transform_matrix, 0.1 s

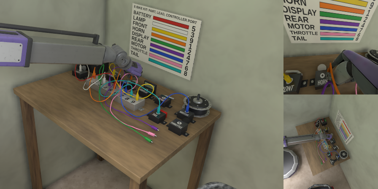R 940 97 76, 19 48 -86, 93 -37 0, 0, tips 15 39 122, 16 61 122, 7 33 70, -8 29 64, -17 31 56. Base. Camera 103 -859 663, 61 63 -48, 75 -66 9
matrix: 0.315 0.930 0.190 0.940 0.795 -0.368 0.482 0.097 0.518 0.000 -0.855 0.076; gripper: 0.000; thumb: 0.015 0.039 0.122; index: 0.016 0.061 0.122; middle: 0.007 0.033 0.070; ring: -0.008 0.029 0.064; little: -0.017 0.031 0.056
base: 0.000 0.000 0.000

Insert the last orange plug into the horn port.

matrix: 0.321 0.930 0.179 0.943 0.798 -0.368 0.478 0.104 0.510 -0.010 -0.860 0.074; thumb: 0.017 0.055 0.116; index: 0.018 0.046 0.118; ring: -0.008 0.029 0.063; little: -0.017 0.031 0.057
